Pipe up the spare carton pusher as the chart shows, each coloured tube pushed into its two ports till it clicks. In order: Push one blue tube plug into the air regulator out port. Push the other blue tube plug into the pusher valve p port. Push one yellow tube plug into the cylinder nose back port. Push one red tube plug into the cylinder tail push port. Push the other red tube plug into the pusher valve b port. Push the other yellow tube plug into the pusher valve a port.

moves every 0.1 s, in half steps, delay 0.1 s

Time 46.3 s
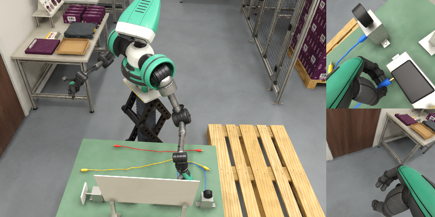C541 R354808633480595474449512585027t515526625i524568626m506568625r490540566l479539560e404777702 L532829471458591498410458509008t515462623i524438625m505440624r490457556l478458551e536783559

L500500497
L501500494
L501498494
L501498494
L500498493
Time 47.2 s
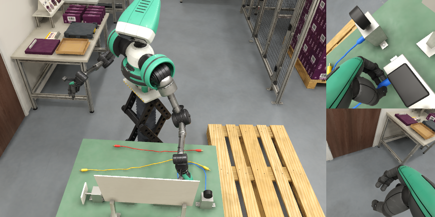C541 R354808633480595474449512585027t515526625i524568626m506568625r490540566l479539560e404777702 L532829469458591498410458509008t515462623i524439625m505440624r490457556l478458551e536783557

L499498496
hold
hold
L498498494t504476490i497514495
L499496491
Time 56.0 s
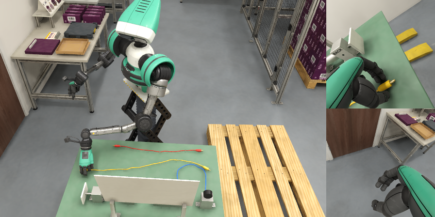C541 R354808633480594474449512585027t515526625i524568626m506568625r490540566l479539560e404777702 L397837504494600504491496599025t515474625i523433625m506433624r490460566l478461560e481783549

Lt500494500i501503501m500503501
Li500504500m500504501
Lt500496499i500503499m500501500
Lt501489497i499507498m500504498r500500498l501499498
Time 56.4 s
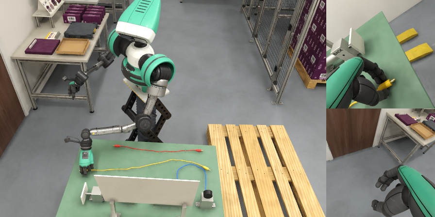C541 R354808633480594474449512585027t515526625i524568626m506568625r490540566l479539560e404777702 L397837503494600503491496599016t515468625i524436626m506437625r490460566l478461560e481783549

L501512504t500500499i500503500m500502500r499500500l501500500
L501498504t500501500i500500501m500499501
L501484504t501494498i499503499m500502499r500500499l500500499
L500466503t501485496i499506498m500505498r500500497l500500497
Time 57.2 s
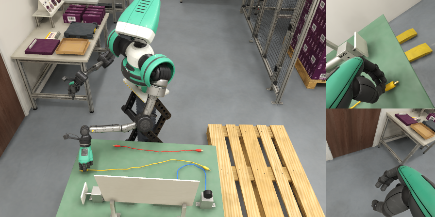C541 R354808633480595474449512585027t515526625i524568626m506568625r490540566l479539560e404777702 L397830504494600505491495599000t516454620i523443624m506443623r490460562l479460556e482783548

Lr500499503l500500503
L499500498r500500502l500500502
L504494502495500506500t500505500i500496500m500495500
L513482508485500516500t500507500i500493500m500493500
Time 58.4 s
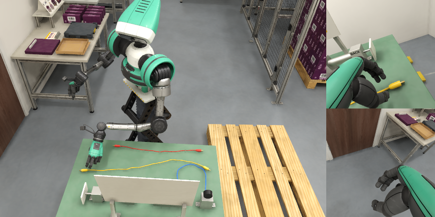C541 R354808633480595474449512585027t515526625i524568626m506568625r490540566l479539560e404777702 L403828509466591479490519598027t515474625i524432626m506432625r490460566l478461560e504789552

hold
L499500498502500499500
L489504491510500490500
L478506484519500479500
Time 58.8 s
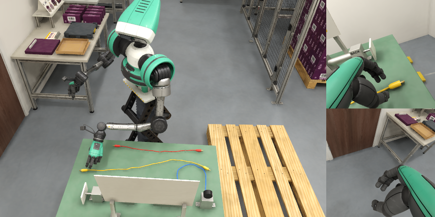C541 R354808633480595474449512585027t515526625i524568626m506568625r490540566l479539560e404777702 L403828508466592479490518598027t515474625i524432626m506432625r490460566l478461560e502789551

L471510481523500473500
L473514480524500472500
L477520482527500473500
L482522486526500474500
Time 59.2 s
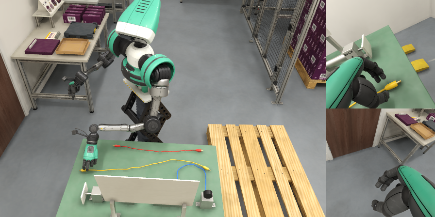C541 R354808633480595474449512585027t515526625i524568626m506568625r490540566l479539560e404777702 L398831505484599495492504600027t515474625i524432626m506432625r490460566l478461560e487786549

L490528493517500483500
L495530496507500492500
L500526500
L502518499500500500500
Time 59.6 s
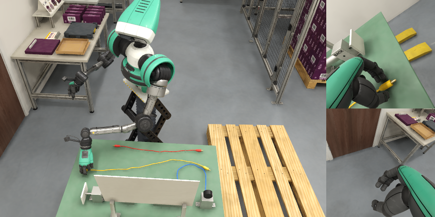C541 R354808633480595474449512585027t515526625i524568626m506568625r490540566l479539560e404777702 L397837504495600505492495600026t515474625i524433626m506432625r490460566l478461560e481784549

L501514502
hold
L502514503i500498500
hold
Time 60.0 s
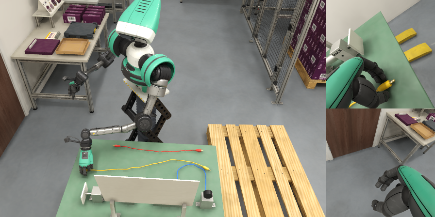C541 R354808633480594474449512585027t515526625i524568626m506568625r490540566l479539560e404777702 L397837504494600504492496600025t515474625i524434625m506433625r490460566l478461560e481783549

hold
L502504503i500497501m500498502
L504498505
L504504502503502500500m500498502
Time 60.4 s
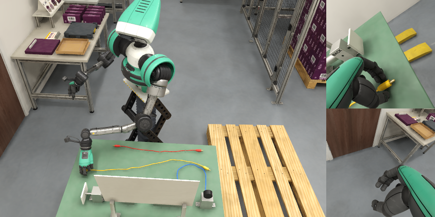C541 R354808633480595474449512585027t515526625i524568626m506568625r490540566l479539560e404777702 L397837504495600504492495600027t515474625i524431626m506432625r490460566l478461560e481784549

L503514500i500501500
L504516502
hold
L502514503502500499500
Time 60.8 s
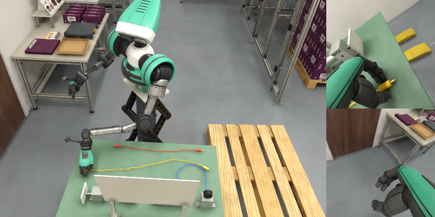C541 R354808633480594474449512585027t515526625i524568626m506568625r490540566l479539560e404777702 L397837504494600504493496600027t515474625i524431626m506433625r490460566l478461560e481784549

Li500501500
Li500501500m501497502
Lt500494500i500505500m500504501
hold
Lt500494500i500506500m500505500
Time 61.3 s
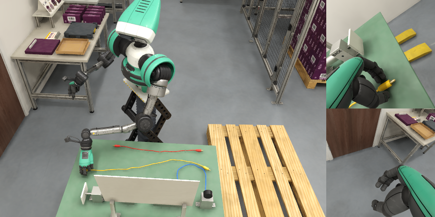C541 R354808633480594474449512585027t515526625i524568626m506568625r490540566l479539560e404777702 L397837504494600504493496600022t515472625i524434626m506435625r490460566l478461560e481784549

Lt500497499i500502500m500501500
Lt501490497i499506498m500504498r500500498l501500498
Lt502483494i499510497m500508497r500500497l501500497
L502506506t502478492i498513496m499510496
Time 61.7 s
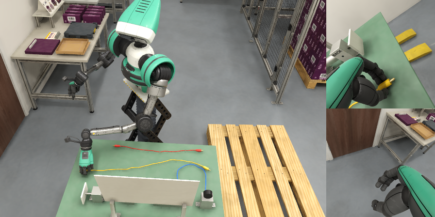C541 R354808633480595474449512585027t515526625i524568626m506568625r490540566l479539560e404777702 L397837503494600504493496600014t515466624i524436625m506438625r490460566l479461559e481784549

L502490503m499510496r500500497l501500497
L501472502r500500497
L500456500t502483493i499509497m500508496l501500498
L501460502t502486495i499507498m500507497r500500497l500500498
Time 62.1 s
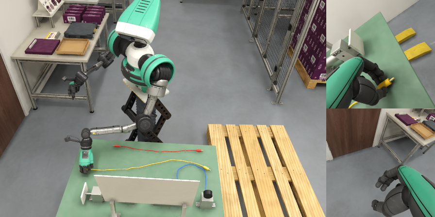C541 R354808633480595474449512585027t515526625i524568626m506568625r490540566l479539560e404777702 L397834504495600505493495600009t515463623i523439625m506440624r490460561l479461555e482784548

L500478500t501489496i499506498m500505498l500500498
Lt501491497i499505499r500499497l500500498
Lt501492498i499504499m500504499l500499498
Lt501493498r500499498
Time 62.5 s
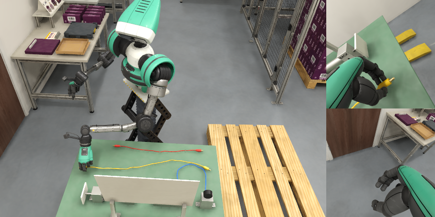C541 R354808633480595474449512585027t515526625i524568626m506568625r490540566l479539560e404777702 L397830504494600505493495600010t515464623i523439625m506440624r490460559l479461553e482783548

L503498500500498500500t501491497r500499499l500499499e502498493
L512488499502488503500t502482493i499509497m499509496r500498499l500499500
L521478495504476505500t503475489i499512496m499512494l500499500
L522476493508468507500t503475489i498513496l500499499
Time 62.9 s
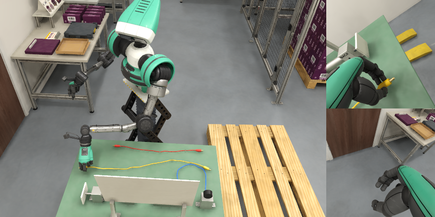C541 R354808633480595474449512585027t515526625i524568626m506568625r490540566l479539560e404777702 L398829504493600505488494599009t515464623i523439625m506440625r490458557l478459552e483784547

L524478492508464507500t503475489m500513494r499499499
L525482494508464507500i498513495
L528484494508462507500
L530488493508462507500
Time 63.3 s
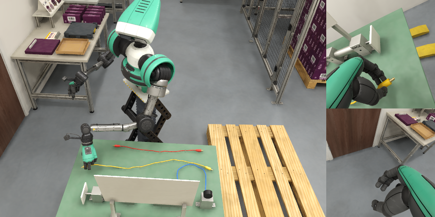C541 R354808633480595474449512585027t515526625i524568626m506568625r490540566l479539560e404777702 L403825503486599508464487593008t515463623i524440625m507440624r490457556l478459551e483784549

L530490493508462507500
L531494492508464507500
L530494490508464507500
L531498492508462507500e506498495
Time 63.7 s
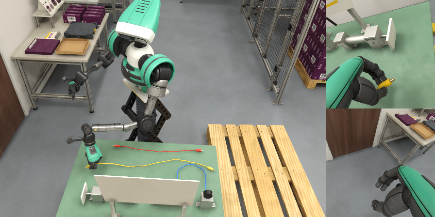C541 R354808633480595474449512585027t515526625i524568626m506568625r490540566l479539560e404777702 L409823501478597509442480579008t515463623i524440625m507440624r490457556l478459551e483786551

L531500492508462507500e512496489
L531502492506462505500e512500493
L531504492508462507500
L530506493508464507500
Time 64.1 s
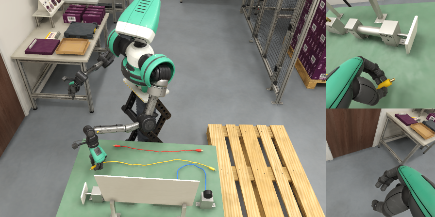C541 R354808633480595474449512585027t515526625i524568626m506568625r490540566l479539560e404777702 L415823499471595507425473560008t515463623i524440625m507440624r490457556l478459551e485786550

L530506493508464507500e510504503
L530510493508462507500e514500495
L530512493508462507500e512502499
L528514494508462507500e508504507
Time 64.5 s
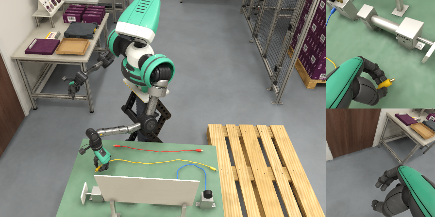C541 R354808633480595474449512585027t515526625i524568626m506568625r490540566l479539560e404777702 L421825498464593503414465536008t515463623i524440625m507440624r490457556l478459551e487786551

L526516496508464507500e508504504
L526518496508464507500e512502499
L524518495508466507500e511504502
L515512497505476504500t504474488i498511496
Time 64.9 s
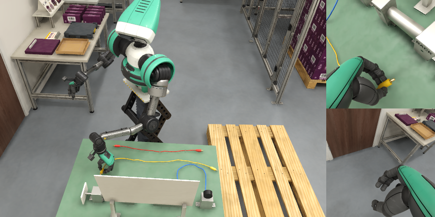C541 R354808633480595474449512585027t515526625i524568626m506568625r490540566l479539560e404777702 L426828496459591498409459511008t515463623i524440625m507440624r490457556l478459551e489787551

hold
hold
hold
hold
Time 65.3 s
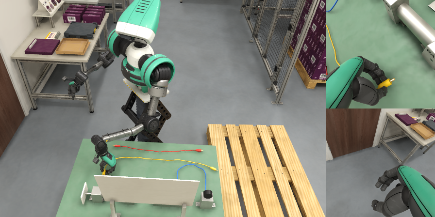C541 R354808633480595474449512585027t515526625i524568626m506568625r490540566l479539560e404777702 L427829496458591497409458504008t515463623i524440625m507440625r490457556l478459551e489787552

Lm498514493
L499498488501500502500
L496496471
L493496450
L491496437503500500500
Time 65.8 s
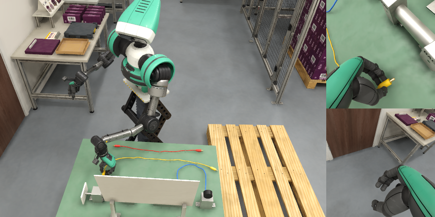C541 R354808633480595474449512585027t515526625i524568626m506568625r490540566l479539560e404777702 L427829492458591497409458504008t515463623i524440625m506440624r490457556l478459551e487785548

L493496433
L494496438
L498496450500498500500
L499496461
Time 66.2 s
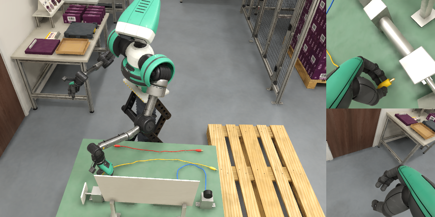C541 R354808633480595474449512585027t515526625i524568626m506568625r490540566l479539560e404777702 L425829479458591499409458503008t515463623i524440625m506440624r490457556l478459551e482779541

L500498476
L500500490
L500500497500500500500
hold
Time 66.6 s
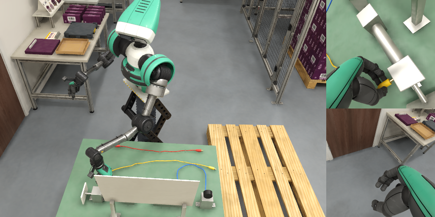C541 R354808633480595474449512585027t515526625i524568626m506568625r490540566l479539560e404777702 L425828475458591499409458503008t515463623i524440625m506440624r490457556l478459551e480777539

hold
L500498500
L499498498
L499498496
L500498493
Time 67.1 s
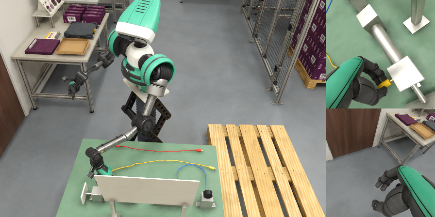C541 R354808633480595474449512585027t515526625i524568626m506568625r490540566l479539560e404777702 L425828475458591499409458503008t515463623i524440625m506440624r490457556l478459551e480777538

L500500493
L500500493
L500500493
L499498491
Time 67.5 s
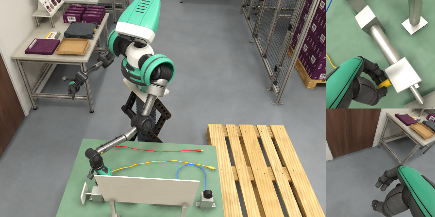C541 R354808633480595474449512585027t515526625i524568626m506568625r490540566l479539560e404777702 L425828473458591499409458503008t515463623i524440625m506440624r490457556l478459551e479776538

L500498493
hold
hold
L500498493
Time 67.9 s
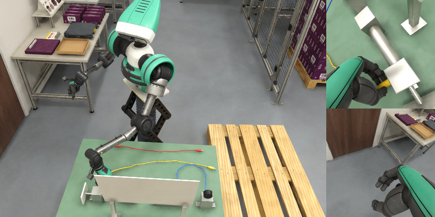C541 R354808633480595474449512585027t515526625i524568626m506568625r490540566l479539560e404777702 L425828473458591499409458503008t515463623i524440625m505440624r490457556l478459551e479775537

L500498490
L499498488
L499498488
L499498488
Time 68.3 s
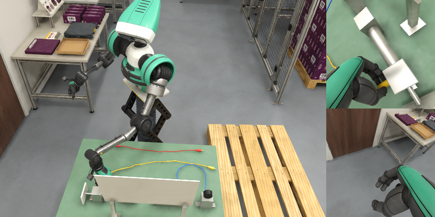C541 R354808633480595474449512585027t515526625i524568626m506568625r490540566l479539560e404777702 L425828472458591499409458502008t514463623i524440625m505440624r490457556l478459551e479775537

L501498487i498513495
L499498486
L499498486
L498498484
